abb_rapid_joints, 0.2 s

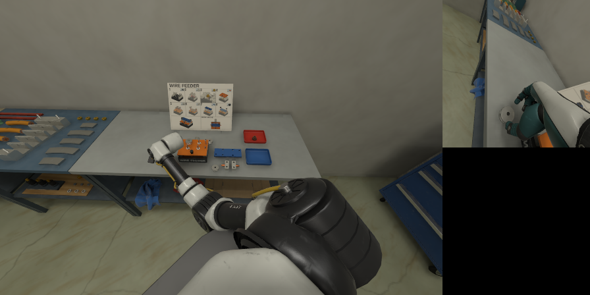R joints 29 -6 77 0 -70 -9, 601 -167 46, 0 0 -100, 98 18 0, 26, tips 15 18 124, 15 75 126, 6 44 74, -10 40 66, -21 39 59. Torso joints 432. Base. Head -43 47. Camera 52 -57 675, 50 -46 -73, -68 -74 0
MoveAbsJ [29.4,-5.9,77.0,0.4,-69.6,-9.4], vmax, fine, tool0;
g_MoveTo 26.4;
Set_thumb [15.4,18.1,124.2];
Set_index [15.3,75.3,125.5];
Set_middle [6.4,43.7,73.9];
Set_ring [-9.6,40.4,65.6];
Set_little [-21.5,38.9,59.3];
Set_torso [432.1];
Set_base [0.0,0.0,0.0];
Set_head [-42.6,47.0];

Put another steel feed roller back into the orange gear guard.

MoveAbsJ [29.2,-6.0,76.0,0.3,-68.5,-9.4], vmax, fine, tool0;
g_MoveTo 26.2;
Set_thumb [15.2,18.1,124.2];
Set_index [15.6,75.5,125.5];
Set_middle [6.4,43.5,73.8];
Set_ring [-9.7,40.4,65.5];
Set_little [-21.1,38.9,58.5];
Set_base [-0.1,0.1,0.0];
